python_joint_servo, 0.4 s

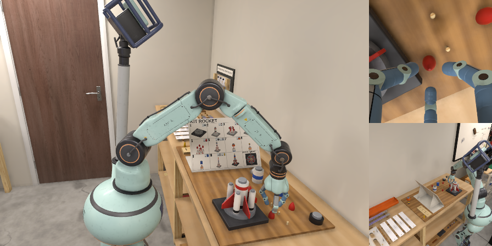R joints 21 40 88 9 44 30, 539 -193 935, 7 5 -100, 54 -84 0, 38, tips 0 -27 146, 23 14 147, -23 14 146. Torso joints 310. Base. Camera -32 -922 1595, 23 91 -34, 97 -23 2
arm.servo_j([0.370, 0.705, 1.538, 0.149, 0.768, 0.531])
arm.gripper.move(0.038)
arm.move_thumb(0.000, -0.027, 0.146)
arm.move_index(0.023, 0.014, 0.147)
arm.move_middle(-0.023, 0.014, 0.146)
torso.move(0.310)
base.move(0.000, 0.000, 0.000)

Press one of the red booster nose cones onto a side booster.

arm.servo_j([0.369, 0.725, 1.540, 0.152, 0.745, 0.530])
